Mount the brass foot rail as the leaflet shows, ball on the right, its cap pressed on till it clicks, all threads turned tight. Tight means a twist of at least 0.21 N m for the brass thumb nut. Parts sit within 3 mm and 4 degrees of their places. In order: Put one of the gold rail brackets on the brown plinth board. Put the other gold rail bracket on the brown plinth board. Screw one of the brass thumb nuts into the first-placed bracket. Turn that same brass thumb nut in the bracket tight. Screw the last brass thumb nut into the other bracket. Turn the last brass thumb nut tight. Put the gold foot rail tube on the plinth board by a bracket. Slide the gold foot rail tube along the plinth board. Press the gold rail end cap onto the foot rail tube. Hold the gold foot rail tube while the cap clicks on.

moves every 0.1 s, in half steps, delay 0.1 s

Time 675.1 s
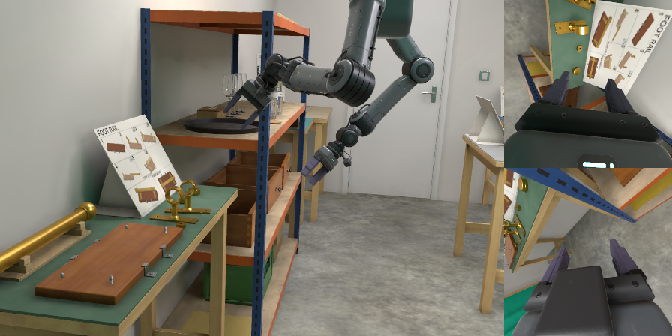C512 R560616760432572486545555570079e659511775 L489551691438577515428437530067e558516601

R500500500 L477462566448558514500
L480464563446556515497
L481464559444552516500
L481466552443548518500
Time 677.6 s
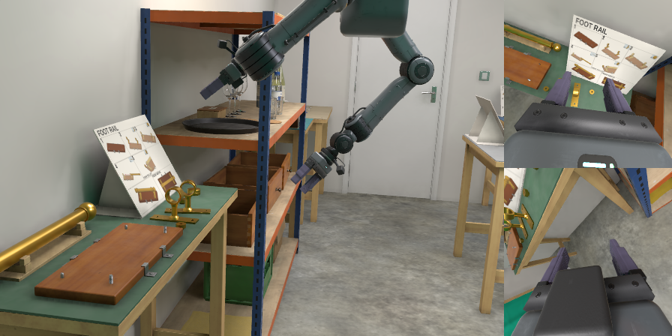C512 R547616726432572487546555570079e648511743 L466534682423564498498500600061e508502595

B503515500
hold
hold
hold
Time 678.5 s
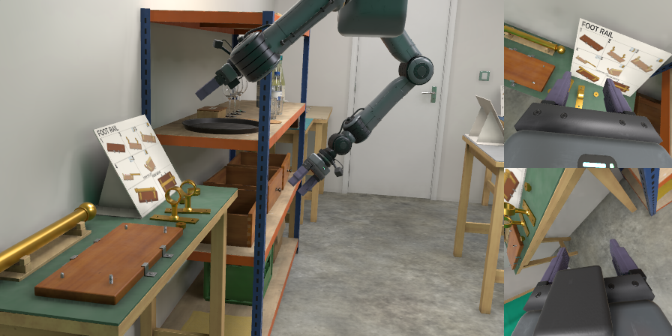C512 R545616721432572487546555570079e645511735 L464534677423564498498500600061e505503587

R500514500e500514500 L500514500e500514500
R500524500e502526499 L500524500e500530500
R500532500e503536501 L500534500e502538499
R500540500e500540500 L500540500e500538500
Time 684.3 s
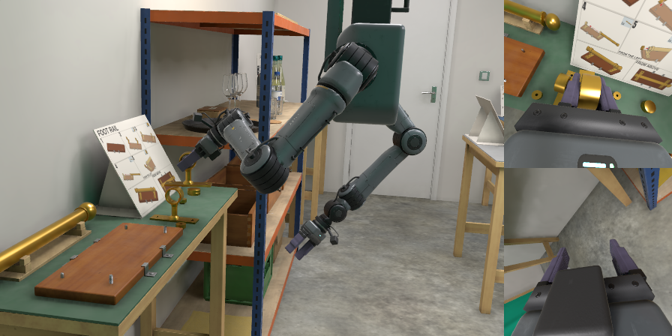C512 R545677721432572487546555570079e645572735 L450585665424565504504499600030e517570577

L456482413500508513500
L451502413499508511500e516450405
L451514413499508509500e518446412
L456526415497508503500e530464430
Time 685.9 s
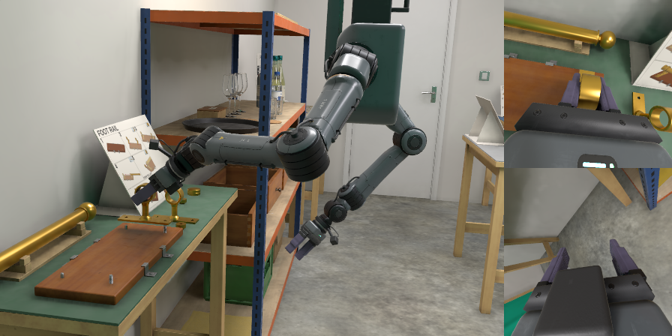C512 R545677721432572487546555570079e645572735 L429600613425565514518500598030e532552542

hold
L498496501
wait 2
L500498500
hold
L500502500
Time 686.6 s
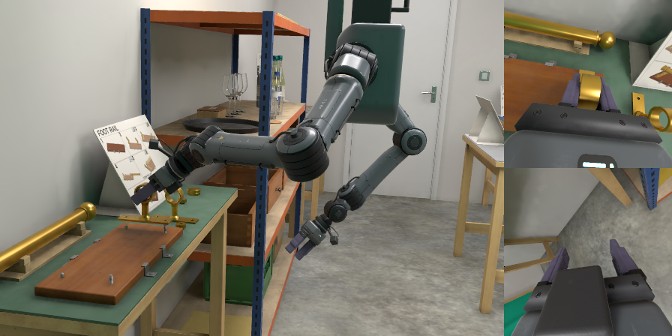C512 R545677721432572487546555570079e645572735 L429600613425565514518500598030e532552542

L500508500
L500512500502500499500
L502512499
L499514498
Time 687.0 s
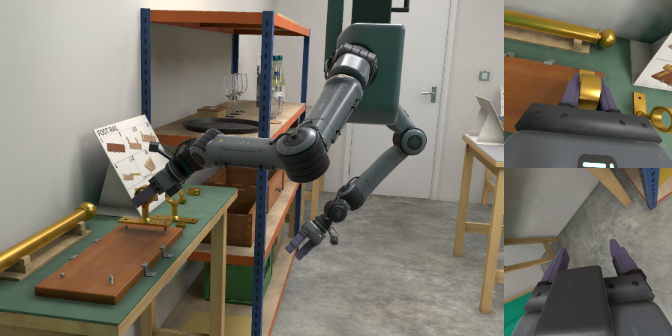C512 R545677721432572487546555570079e645572735 L429602613425565514518500598030e532553543

L500520500
L500518500
L500514500
L500506500
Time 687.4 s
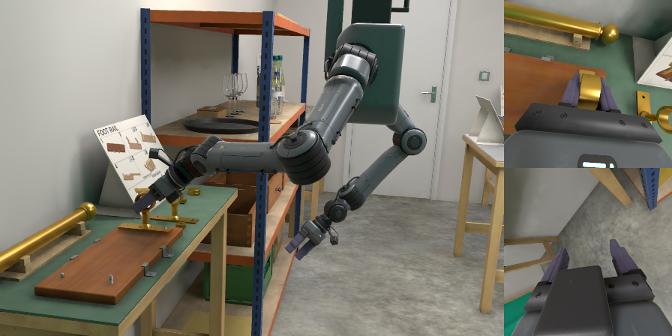C512 R545677721432572487546555570079e645572735 L429606613425565514518500598030e533554543

L500502500
hold
hold
L500504500500500500524
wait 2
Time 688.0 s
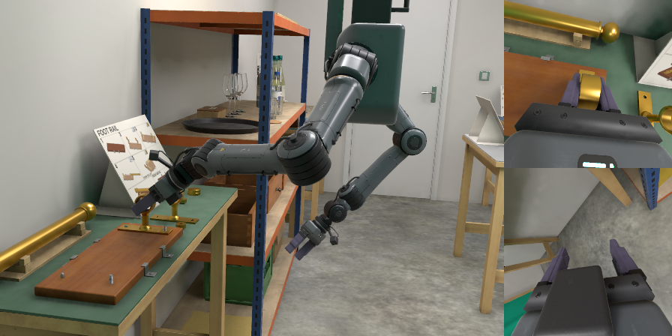C512 R545677721432572487546555570079e645572735 L429607613425564514518500598030e533554543

hold
hold
hold
hold
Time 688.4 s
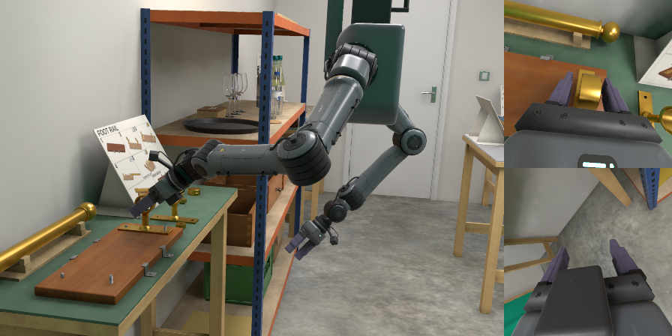C512 R545677721432572487546555570079e645572735 L429607613425564514518500598054e533554544

hold
hold
hold
L502500499
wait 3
L513486496
L532468494
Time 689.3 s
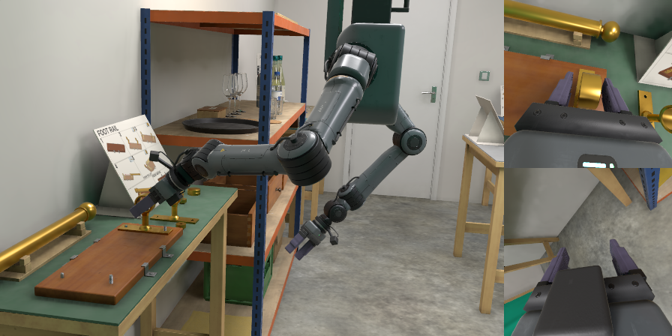C512 R545677721432572487546555570079e645572735 L429607613425564514518500598054e533553542

L547452496
L556446503500500500503
L556454524
L548466546500502500504
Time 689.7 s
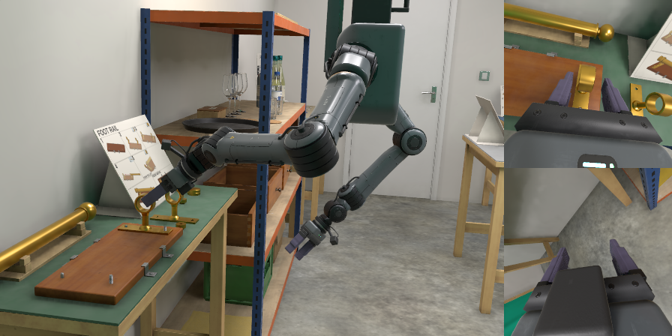C512 R545677721432572487546555570079e645572735 L440597614425564514518500598054e536547537

L541482571
L538492587500502500505
L535500596
L533506597
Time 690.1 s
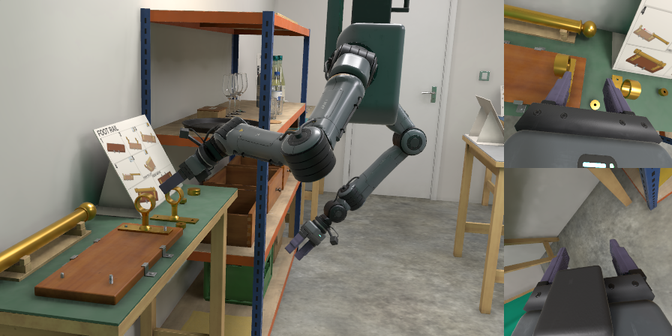C512 R545677721432572487546555570079e645572735 L449593630425564515520500598060e533556545

L531506593
L528508581500502500500
L522506562
L513504542
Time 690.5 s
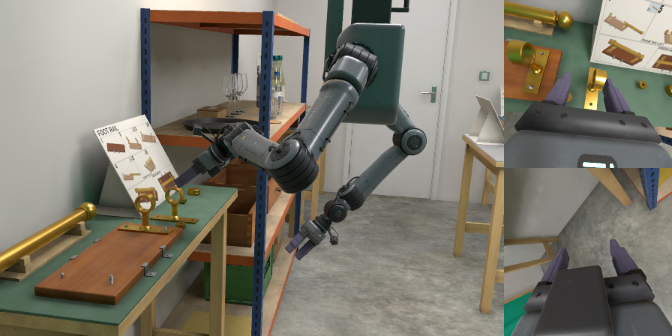C512 R545677721432572487546555570079e645572735 L455595649425564516521500598060e524561555

L507504521
hold
L502500499
hold
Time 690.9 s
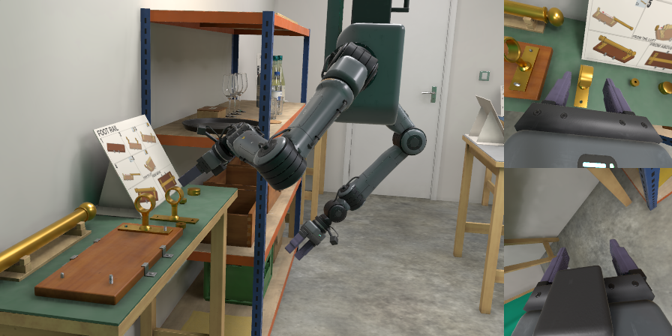C512 R545677721432572487546555570079e645572735 L456595653425564516521500598060e521560557

L498502501
L490516501
L482532504
L470546505
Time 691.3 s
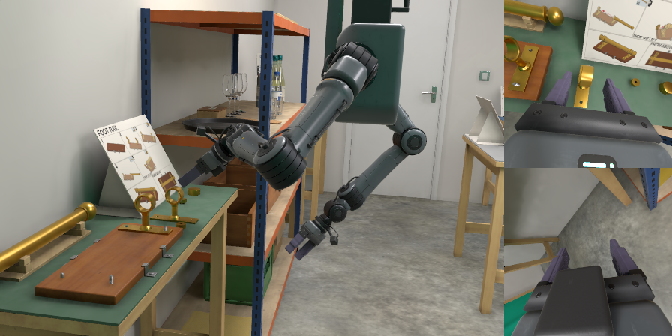C512 R545677721432572487546555570079e645572735 L455598653425564516521500598060e519558557

L463556508
L459552509e490510520
L461542508500500500460
L471528507500500500460
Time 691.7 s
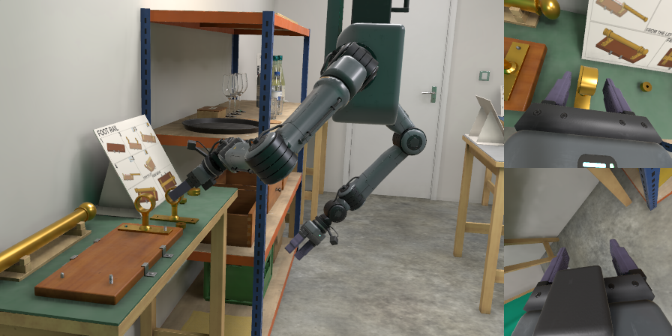C512 R545677721432572487546555570079e645572735 L447609655425564516520500598060e516560562

L480516504500500500460
hold
L497502499500500500467
L500500500
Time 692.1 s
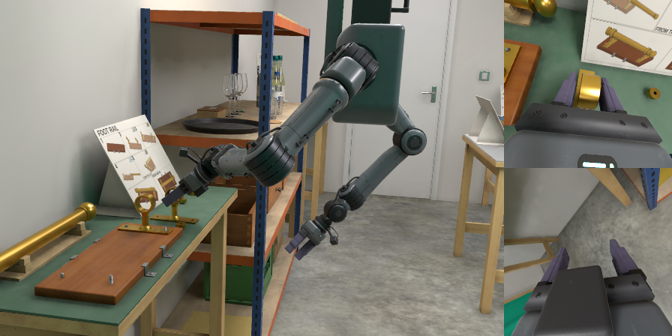C512 R545677721432572487546555570079e645572735 L443612656425564516521500598030e515560563

hold
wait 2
L501482496
L503464489
L506448467
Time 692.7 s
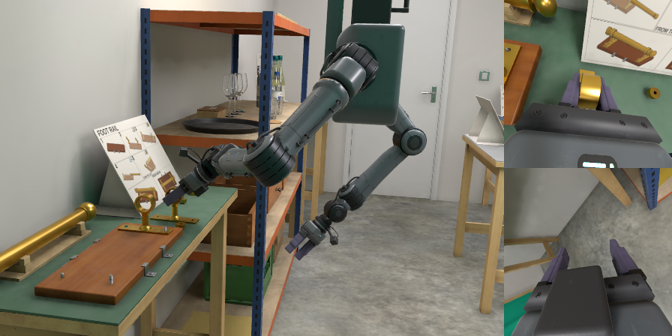C512 R545677721432572487546555570079e645572735 L443611655425565516521500598030e515560563

L517446440
L524456417
L527472406
L525484400
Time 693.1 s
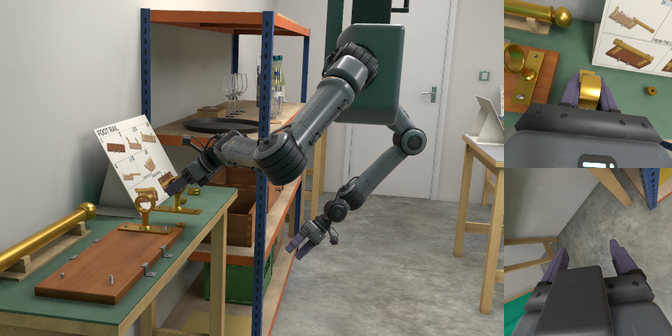C512 R545677721432572487546555570079e645572735 L448601641425565516521500598030e525553547

L521488399
L514490397500498500500
L507492395
L497494396
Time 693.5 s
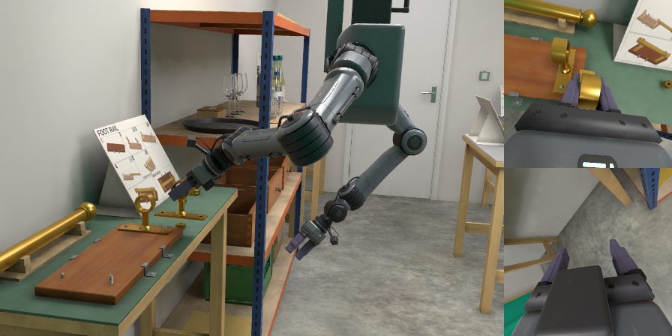C512 R545677721432572487546555570079e645572735 L452599619425564516520500598030e535535532

L486494395
L474494397
L464494400
L459496402
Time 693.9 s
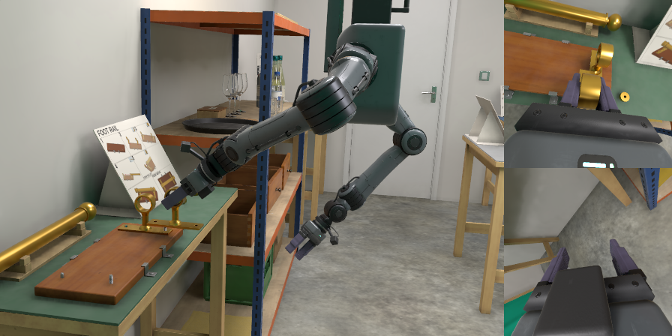C512 R545677721432572487546555570079e645572735 L450598599425564516520499598030e541522526

L455496405500498500500
L453496406
L451494406498498501500
L450494407
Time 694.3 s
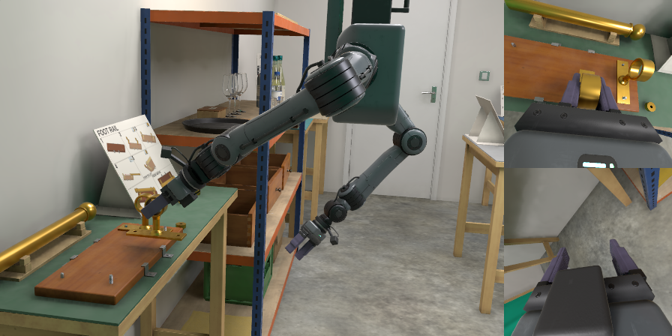C512 R545677721432572487546555570079e645572735 L439598575425565515519499598030e544513524

L448496407
L444496411
L441496414
L439496414
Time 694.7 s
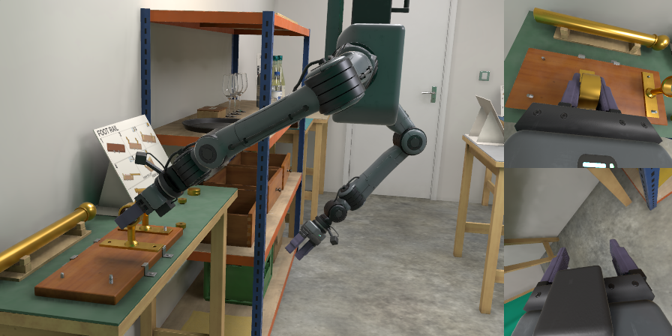C512 R545677721432572487546555570079e645572735 L428598555425565515519500598030e542516525

L441498414
L449500420
L460502427500498500500
L474504443
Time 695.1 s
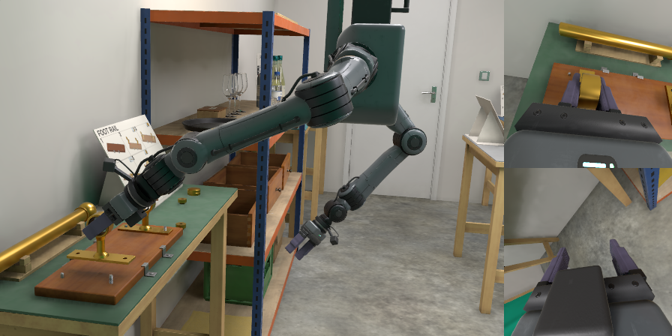C512 R545677721432572487546555570079e645572735 L417598539425564515519500598030e538522527

L484504463
L495502483
L498498494
L499496498
